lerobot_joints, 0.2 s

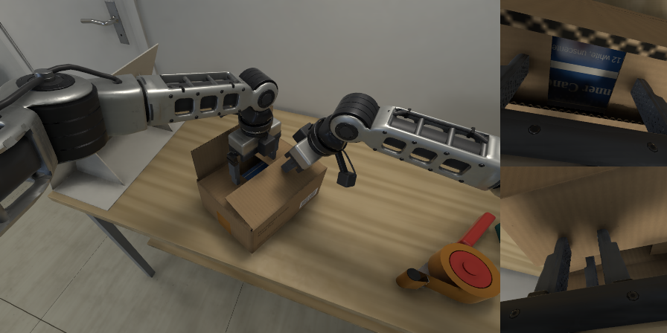R joints 60 40 -74 101 59 -64 18, 501 -99 139, 35 31 -89, -67 74 0, 30. L joints 80 3 -99 60 86 -77 -79, 510 -11 117, 1 0 -100, 67 -74 1, 110. Torso joints 471. Base. Head 0 49. Camera 118 0 561, 66 0 -75, 0 -100 0
{"right_j1.pos": 60.2, "right_j2.pos": 39.8, "right_j3.pos": -74.0, "right_j4.pos": 101.3, "right_j5.pos": 58.8, "right_j6.pos": -64.2, "right_j7.pos": 17.9, "right_grip.pos": 27, "left_j1.pos": 80.2, "left_j2.pos": 2.8, "left_j3.pos": -98.7, "left_j4.pos": 59.7, "left_j5.pos": 85.6, "left_j6.pos": -76.8, "left_j7.pos": -79.4, "left_grip.pos": 100, "t1.pos": 470.8, "forward.pos": 0.0, "left.pos": 0.0, "turn_left.pos": 0.0, "pan.pos": 0.0, "tilt.pos": 48.6}

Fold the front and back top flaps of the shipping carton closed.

{"right_j1.pos": 58.8, "right_j2.pos": 39.5, "right_j3.pos": -74.7, "right_j4.pos": 100.1, "right_j5.pos": 57.7, "right_j6.pos": -62.8, "right_j7.pos": 17.6, "right_grip.pos": 27, "left_j1.pos": 80.1, "left_j2.pos": 2.7, "left_j3.pos": -98.7, "left_j4.pos": 59.6, "left_j5.pos": 85.8, "left_j6.pos": -76.9, "left_j7.pos": -79.5, "left_grip.pos": 100, "t1.pos": 470.3, "forward.pos": -0.1, "left.pos": 0.0, "turn_left.pos": 0.0, "pan.pos": 0.0, "tilt.pos": 48.6}
